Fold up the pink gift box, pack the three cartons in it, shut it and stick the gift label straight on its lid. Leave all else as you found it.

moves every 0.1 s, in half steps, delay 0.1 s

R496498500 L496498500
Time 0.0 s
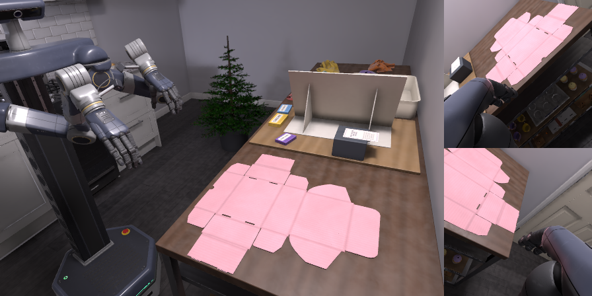C530 R424594415500600500580500439096t515488623i521606624m504606625r487607622l472604602e368596472 L437594502500600500420500561096t515512623i521394624m504394625r487393622l472396602e421598571

B503501504
B511503515
B521505530
L506502498 B531508544
B539511555
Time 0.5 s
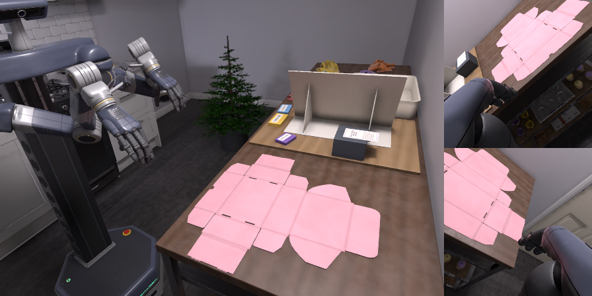C530 R438593421500600500584500446096t515488623i521606624m504606625r487607622l472604602e378596473 L443593508500600500416500554096t515512623i521394624m504394625r487393622l472396602e423598576

R504502498 B545514563
B549515569
B550515571
B549515570
B545514565
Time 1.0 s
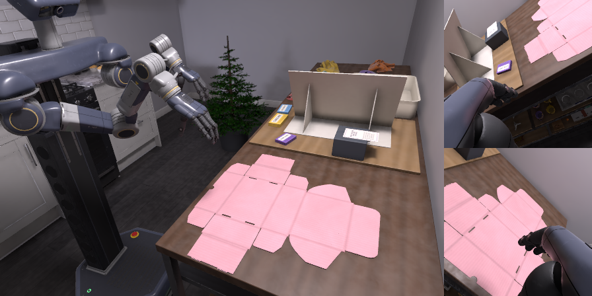C530 R482594446500600500595500470096t515488623i521606624m504606625r487607622l472604602e410596481 L465594531500600500405500530096t515512623i521394624m504394625r487393622l472396602e426598592

R494498500 B540512557
B533509547
B524506534
B514504520
hold
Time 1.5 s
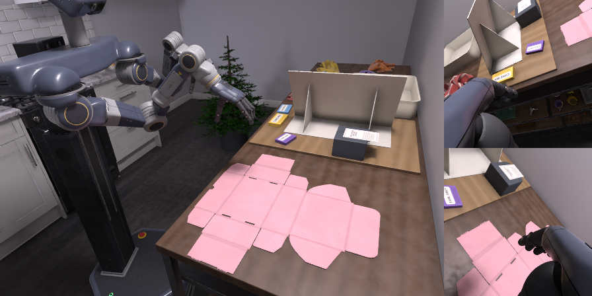C530 R504594467499600499599500486096t515488623i521606624m504606625r487607622l472604602e427596490 L474594548500600500401500514096t515512623i521394624m504394625r487393622l472396602e426598602

hold
hold
hold
hold
hold
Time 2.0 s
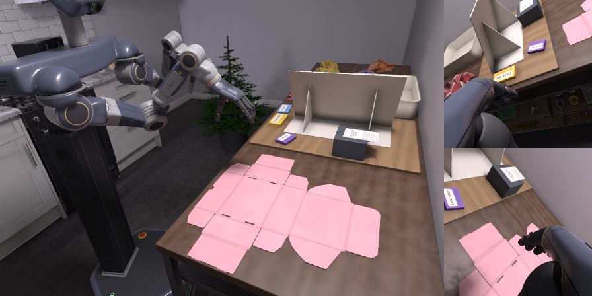C530 R504594467500600500599500485096t515488623i521606624m504606625r487607622l472604602e427596490 L473594548500600500401500515096t515512623i521394624m504394625r487393622l472396602e426598602

hold
hold
hold
R500498496
R504496492500502498500
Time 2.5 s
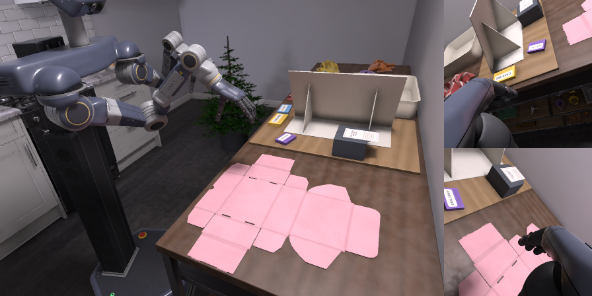C530 R504594467500600500599500486096t515488623i521606624m504606625r487607622l472604602e427596490 L473594548500600500401500515096t515512623i521394624m504394625r487393622l472396602e426598602

R508490486500502496500e512504488
R513484480502502494500e521506479
R517482471502504492500e525506475
R521478465502506490500e529508469
R525474457500506488500e533508461
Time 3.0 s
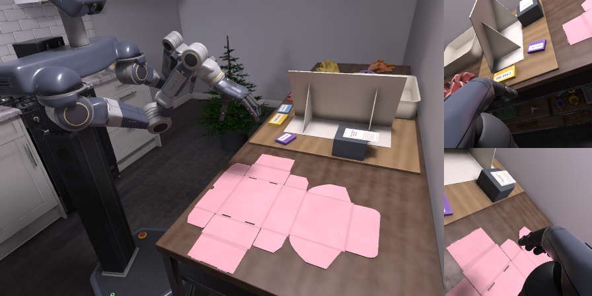C530 R509590461506600500598494482096t515488623i521606624m504606625r487607622l472604602e433597484 L473594548500600500401500515096t515512623i521394624m504394625r487393622l472396602e426598602

R528470451500506486500e536510451
R528468445500506486500e540512441
R528470439498506486500e540512435
R526472433498506486500e536514429
R524476431498506486500e534514421
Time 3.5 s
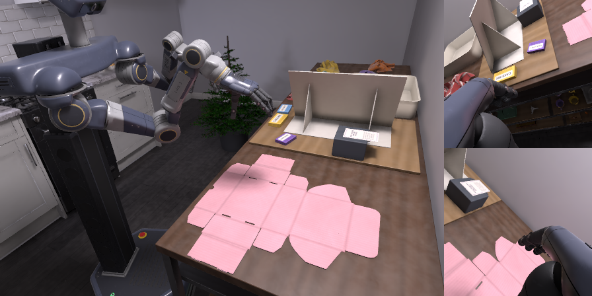C530 R518582445519598497595481477096t515488623i521606624m504606625r487607622l472604602e444600467 L473594548500600500401500515096t515512623i521394624m504394625r487393622l472396602e426598602

R520480427496506488500e529514413
R516486423496506492500e525512405
R514494422496506494500e517512401
R508502422494506496500e509514400
R501510420494506500500e501514398
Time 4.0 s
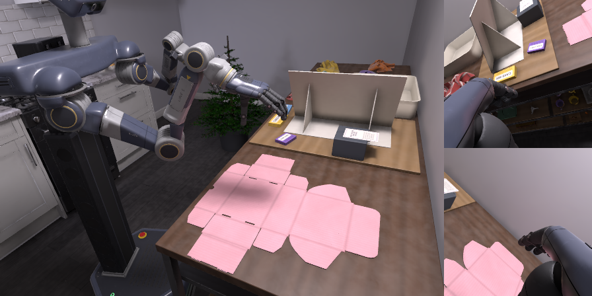C530 R523579425525596491592474472096t515488623i521606624m504606625r487607622l472604602e450604441 L473594548500600500401500515096t515512623i521394624m504394625r487393622l472396602e426598602

R497520418496504504500e491512398
R491530418498504506500e481512399
R485538420500506508500e473512403
R479546421502506510500e465512407
R474550423504506512500e459510413
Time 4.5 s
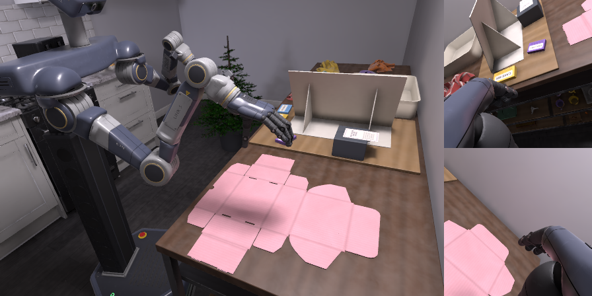C530 R521588403517598488593480468096t515488623i521606624m504606625r487607622l472604602e444607414 L473594548500600500401500515096t515512623i521394624m504394625r487393622l472396602e426598602

R468554427504506514500e455508421
R462558431507508516500e452508429
R458558435509508516500e450506436
R456558441511508516500e450506444
R454556449511508516500e453506453
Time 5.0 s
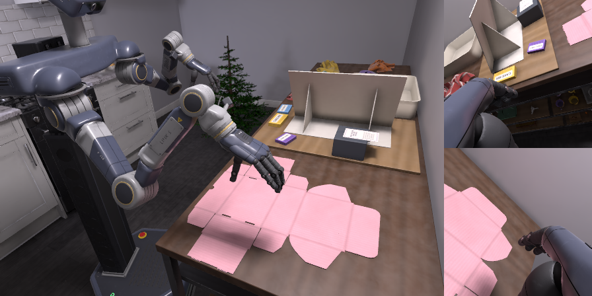C530 R510605384502600494592496461096t515488623i521606624m504606625r487607622l472604602e430609395 L473594548500600500401500515096t515512623i521394624m504394625r487393622l472396602e426598602

R455550455510508514500e455504461
R457544463510508512500e457504467
R461540469508506510500e461504473
R465534475508506510500e467502479
R471528481508506508500e475500483
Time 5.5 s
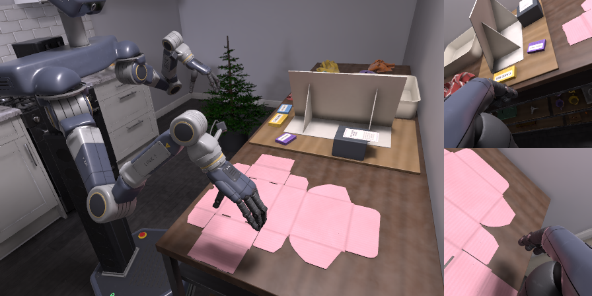C530 R499617375491599504589510455096t515488623i521606624m504606625r487607622l472604602e419611386 L473593548500600500401500515096t515512623i521394624m504394625r487393622l472396602e426598602

R478520487506504506500e482500489
R486512492e490500492
hold
R496498500500500500500
hold
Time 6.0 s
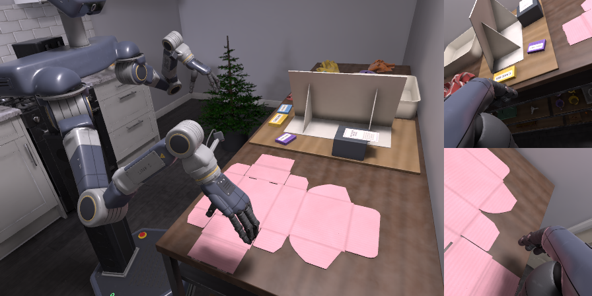C530 R495620373488599507587514453096t515488623i521606624m504606625r487607622l472604602e415611384 L473593548500600500401500515096t515512623i521394624m504394625r487393622l472396602e426598602

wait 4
R496498500
hold
hold
hold
L498500500
L498502502
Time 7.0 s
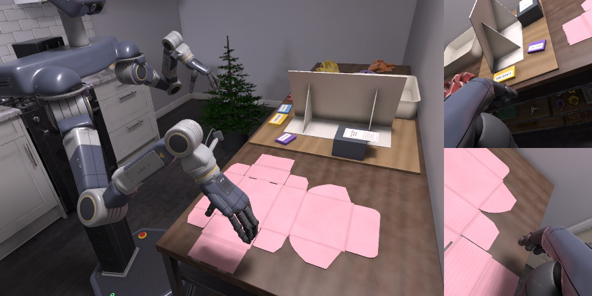C530 R495620373488599507587514453096t515488623i521606624m504606625r487607622l472604602e415611384 L473594548500600500401500514096t515512623i521394624m504394625r487393622l472396602e426598602

L496508504500498504500
L492514506498496506500
L490520506498496508500
L488526508498496510500e478508503
L486530510498494512500e472510505
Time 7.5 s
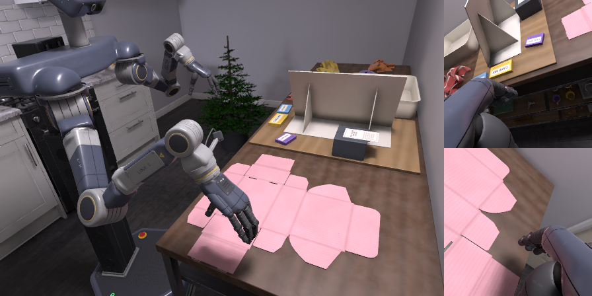C530 R495620373488599507587514453096t515488623i521606624m504606625r487607622l472604602e415611384 L471598550493600499401494512096t515512623i521394624m504394625r487393622l472396602e422600602

L482536513498492512500e470514501
L480542511496492514500e468518497
L476546511497490518500e464520497
L472550511495490520500e462520493
L468552507493490520500e458524493
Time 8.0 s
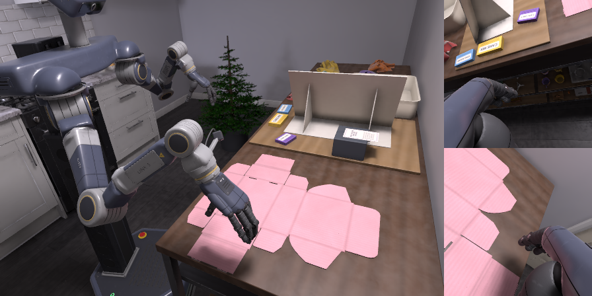C530 R495620373488599507587514453096t515488623i521606624m504606625r487607622l472604602e415611384 L464612553476597493403476503096t515512623i521394624m504394625r487393622l472396602e412606601

L464554503493490520500e456526489
L460558499493490522500e452526486
L458558493491490522500e449526482
L454558487489490524500e451530478
L451558482487490524500e451530472
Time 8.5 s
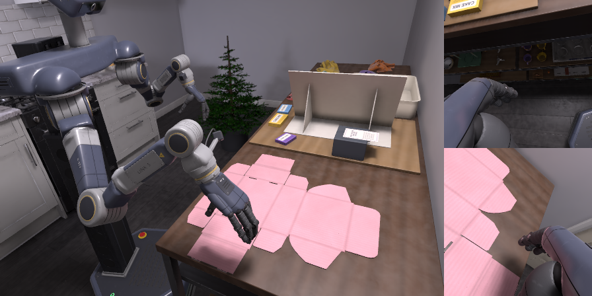C530 R495620373488599507587514453096t515488623i521606624m504606625r487607622l472604602e415611384 L453627551459589482409458497096t515512623i521394624m504394625r487393622l472396602e398614596

L451554474485490522500e449530468
L451550464483490523500e451532464
L451546456481492521500
L452540447479494521500
L458534439479494519500e466532447
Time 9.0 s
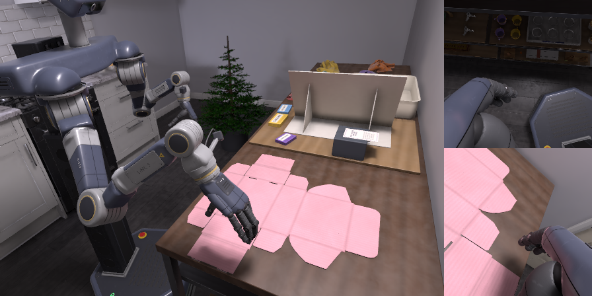C530 R495620373488599507587514453096t515488623i521606624m504606625r487607622l472604602e415611384 L440640539443574463421439500096t515512623i521394624m504394625r487393622l472396602e384622585

L464526433478494515500e470534441
L470516427476496513500e476532439
L476508423474498511500e484530436
L483500418474500507500e490528432
L493492418476500503500e498528430
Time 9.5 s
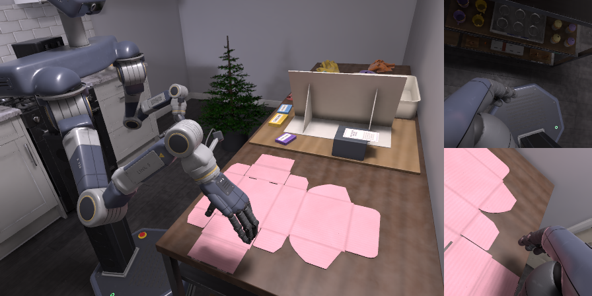C530 R495620373488599507587514453096t515488623i521606624m504606625r487607622l472604602e415611384 L432643517437556446428431513096t515512623i521394624m504394625r487393622l472396602e378631568

L501482418476500499500e508526432
L507474420476500497500e516526433
L516468425478502493500e524522435
L522462431480502489500e532520439
L528456437482502487500e540516447
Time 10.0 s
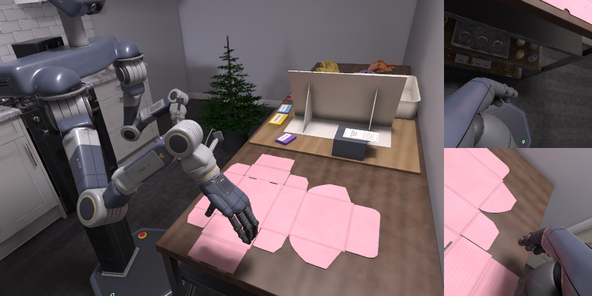C530 R495620373488599507587514453096t515488623i521606624m504606625r487607622l472604602e415611384 L436636495438546436426439528096t515512623i521394624m504394625r487393622l472396602e383637550

L530454443485502484500e549514452
L532452451489504480500e553510460
L537452459491504478500
L537452467493502478500
L535456475497502476500e564502486
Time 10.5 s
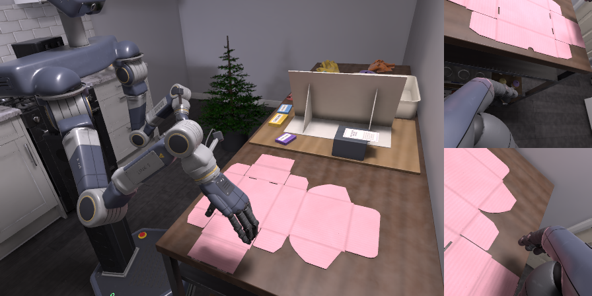C530 R495620373488599507587514453096t515488623i521606624m504606625r487607622l472604602e415611384 L446623482445551434417457536096t515512623i521394624m504394625r487393622l472396602e398640539

L535460483501502476500e566500498
L538462491505502474500e572496506
L534470495509502474500e566492512
L532478501513500476500e561488520
L530482507515500478500e559486528
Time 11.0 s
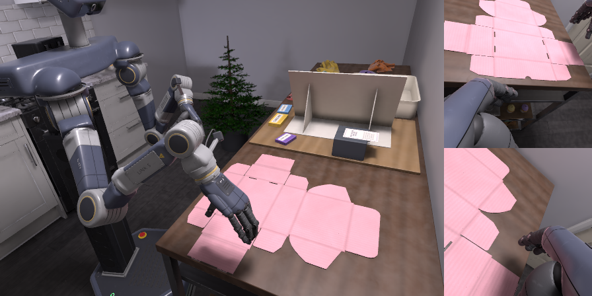C530 R495620373488599507587514453096t515488623i521606624m504606625r487607622l472604602e415611384 L457615479458567439410475535096t515512623i521394624m504394625r487393622l472396602e416638541

L528490513515500478500e553482534
L529496517517498479500e549482538
L527500523519498481500e547480543
L525506527523498483500e542476547
L523512531524498485500e534474549
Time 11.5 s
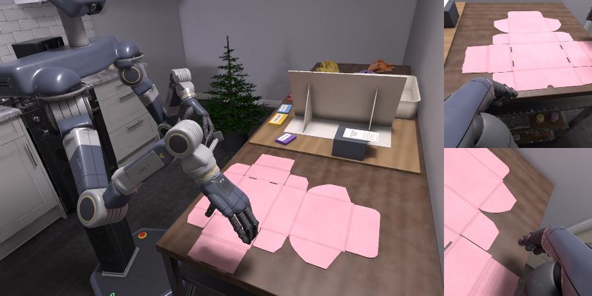C530 R495620373488599507587514453096t515488623i521606624m504606625r487607622l472604602e415611384 L466615484472584453406486530096t515512623i521394624m504394625r487393622l472396602e429633553

L519516533524498487500e528476551
L517520537524496489500e524474551
L517520539524496489500e518474551
L515522542524496491500e514472550
L511522544524496493500e512472548
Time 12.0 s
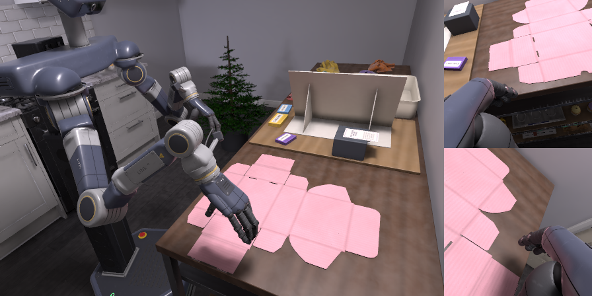C530 R495620373488599507587514453096t515488623i521606624m504606625r487607622l472604602e415611384 L471621495483595473404489524096t515512623i521394624m504394625r487393622l472396602e435626567

L509522544522496495500e507474544
L507522542520496497500e503476542
L505522540518496497500e501476538
L503520538518496497500e499478534
L501518536516498499500e499480530
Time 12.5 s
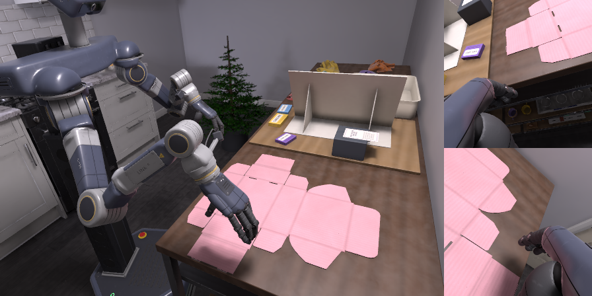C530 R495620373488599507587514453096t515488623i521606624m504606625r487607622l472604602e415611384 L474627507486599490402488518096t515512623i521394624m504394625r487393622l472396602e435620578

L501516532514498500500e499482526
L501514528512498500500e499486522
L499512524510498500500e497488518
L497510520508498500500e498490514
L498506514506498500500e500492512
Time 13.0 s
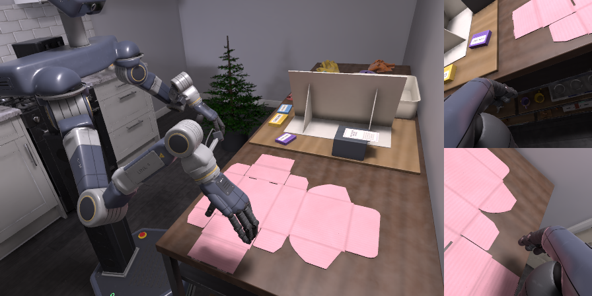C530 R495620373488599507587514453096t515488623i521606624m504606625r487607622l472604602e415611384 L474632515486599501402486515096t515512623i521394624m504394625r487393622l472396602e434616584

L498502510
hold
hold
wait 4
L496498502
hold
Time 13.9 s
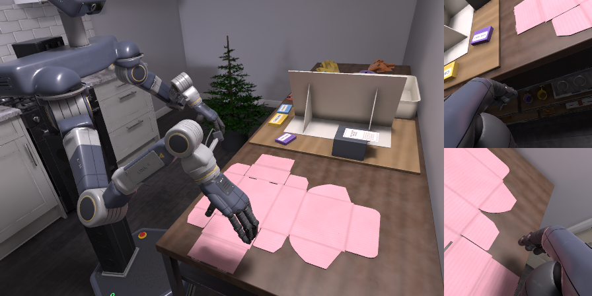C530 R495620373488599507587514453096t515488623i521606624m504606625r487607622l472604602e415611384 L474632516486599502402486514096t515512623i521394624m504394625r487393622l472396602e434615584

hold
R498506502 L531492475500504500500
R498512500 L566482448500510500500
R500516498 L578480437500512500500e585462457
R500516500 L578484437500510500500e575460458
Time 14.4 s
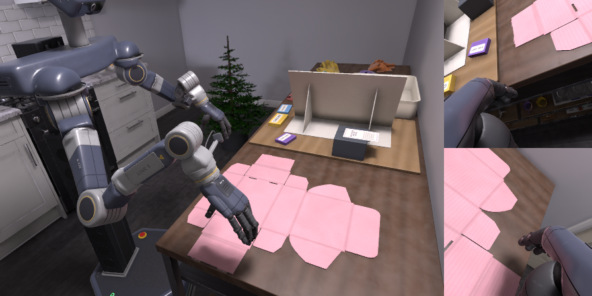C530 R495623373488599507587514453096t515488623i521606624m504606625r487607622l472604602e415612385 L485629507486599503403485520096t515512623i521394624m504394625r487393622l472396602e446610578

R498514502 L576486440500510498500e565464454
R498514500 L576490440498512498500e555466452
R498514500 L578494439498512498500
R498514502 L578498439498510498500
R498514502 L578502439498510498500
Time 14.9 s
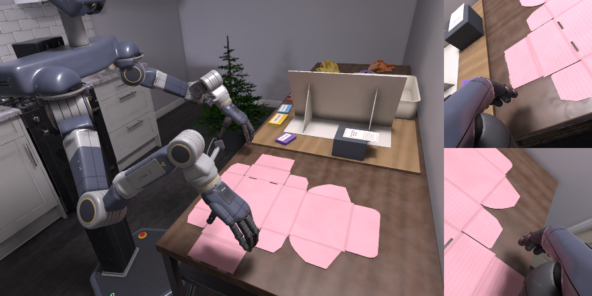C530 R495627373488599507587514453096t515488623i521606624m504606625r487607622l472604602e413615386 L507627490486599505406485530096t515512623i521394624m504394625r487393622l472396602e462601564

R498514500 L578504439500512498500
R498514500 L578508439500512498500e534466437
R498514502 L578512441498510498500e528466435
R498514502 L578516443498510498500e524468427
R498514500 L576518444500510496500
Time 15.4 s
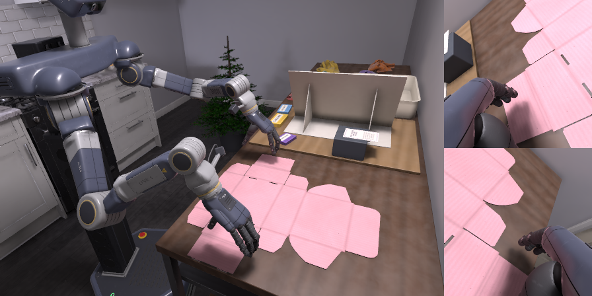C530 R496632372488599507587514454096t515488623i521606624m504606625r487607622l472604602e412617388 L529630473486599506410484540096t515512623i521394624m504394625r487393622l472396602e470592545

R498514500 L572520446500510496500
R498512502 L566520450498510498500
R498508502 L547516466498506498500
L520506489
hold
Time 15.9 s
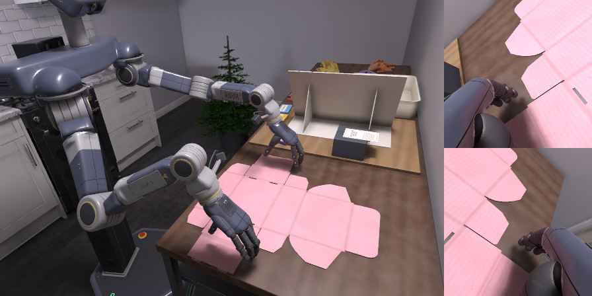C530 R496635372488599507587514453096t515488623i521606624m504606625r487607622l472604602e411618389 L544635462486599507413485546096t515512623i521394624m504394625r487393622l472396602e472585526

hold
L498500504500500498500
hold
R500500500
R498504502 L496502502
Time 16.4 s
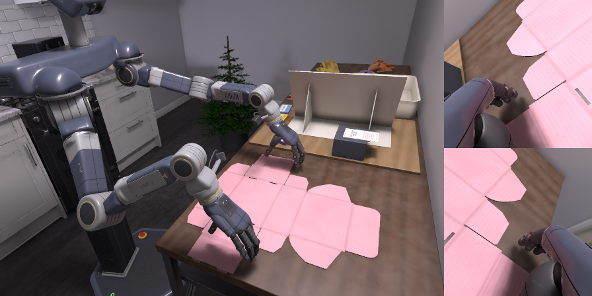C530 R496635372488599507587514453096t515488623i521606624m504606625r487607622l472604602e411618389 L544635462487599507413486546096t515512623i521394624m504394625r487393622l472396602e472585527

R498506504 L496506504
R498508504 L498510506
R498508504 L498510504
R498510502 L496510502
R498510502 L496508502
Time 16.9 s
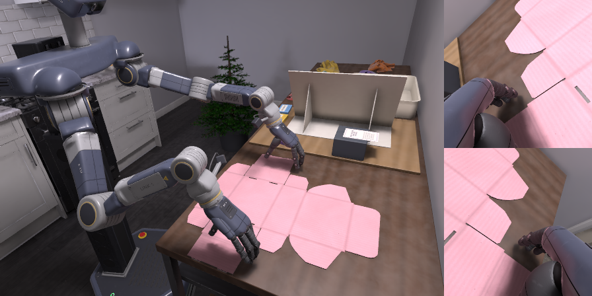C530 R496637372488599507587514453096t515488623i521606624m504606625r487607622l472604602e410619390 L544638462487599507413486546096t515512623i521394624m504394625r487393622l472396602e472587527

R498508502 L496508504
R498508502 L498508504
R496508504 L498508504
R496508504 L496510504
R498508502 L496510504
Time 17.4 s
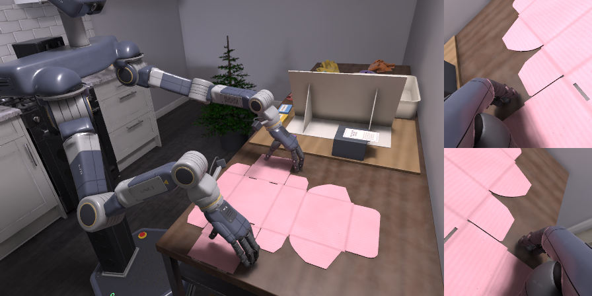C530 R495640373488599507587514453096t515488623i521606624m504606625r487607622l472604602e409621391 L544640463487599507413486546096t515512623i521394624m504394625r487393622l472396602e471588527

R498508502 L496510504
R498512504 L496512504
R500500502500500500500 L498500502500500500500
hold
hold
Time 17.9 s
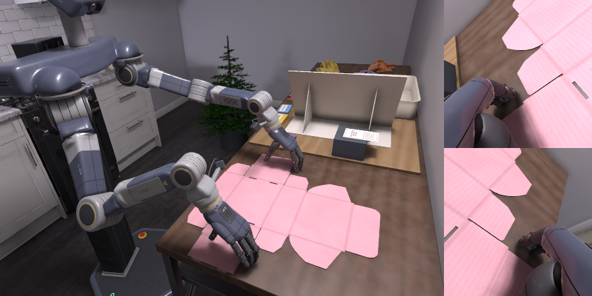C530 R496641372489599506588512453096t515488623i521606624m504606625r487607622l472604602e409621391 L544641463489599506412487547096t515512623i521394624m504394625r487393622l472396602e471589528

hold
hold
L498500502500500502500
R498498502502500502500 L498500502
R498500504 L496500504m500499500
R498502504500500502500 L496502504
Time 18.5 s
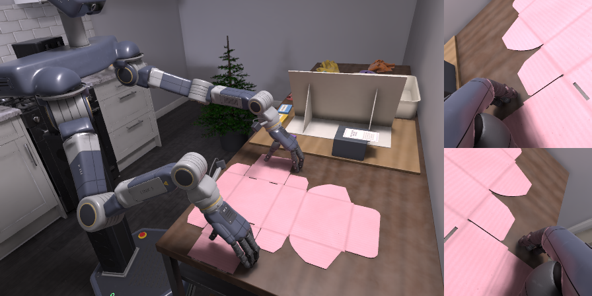C530 R496641373488599507587514453096t515488623i521606624m504607625r487607622l472604602e409621391 L544641463488599506412487547096t515512623i521394624m504394625r487393622l472396602e471589528

R488502510 L488502510
R475502517 L475502517
R461502521 L463502523m500501501
R453502528m500497501 L453502528m500502501
R451502530 L449502530m500503501
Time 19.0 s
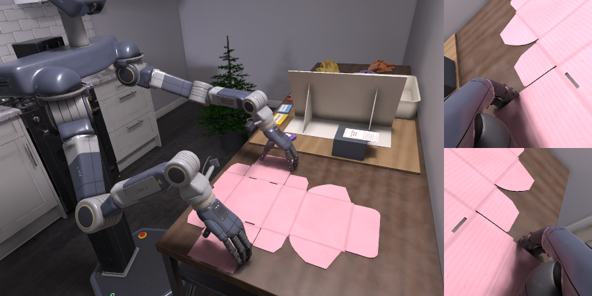C530 R488641377489599506587513453096t515488623i521606624m504609625r487607622l472604602e404625394 L537641466489599506412487547096t515512623i521394624m504391625r487393622l472396602e470594537

R449502530m500496501 L449502530m500504501
R449502528 L449502528m500504501
R451502528m500495501 L449502528m500504501e489516538
R451502528 L449502530m500504501
R449502528 L449502530m501504501
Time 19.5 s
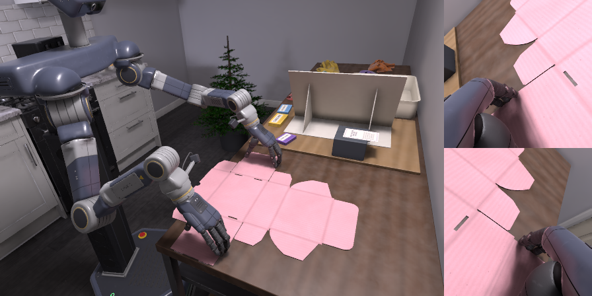C530 R476641384489599506587513453096t515488623i521606624m504607625r487607622l472604602e396631402 L523641474489599506412488547096t515512623i521394624m504392625r487393622l472396602e466601549

R449502528m501496501e471518527 L451502528m501504501
R451502528 L451502528502500504500
R459502523 L459502523m500504500
R471502517 L471504517
R484502509m500497501 L484504509
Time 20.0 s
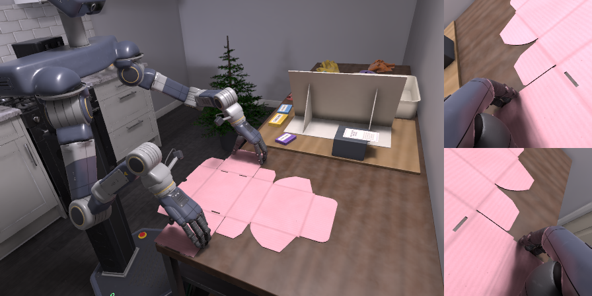C530 R464641390489599506587513453096t515488623i521606624m505606625r487607622l472604602e389636410 L513641480489599506412487547096t515512623i521394624m504394625r487393622l472396602e461606557

R494502504
L496502502
hold
R496502502m499497501 Lm499502501
L496502502
R494502504 L494502504
R492502506 L492502506
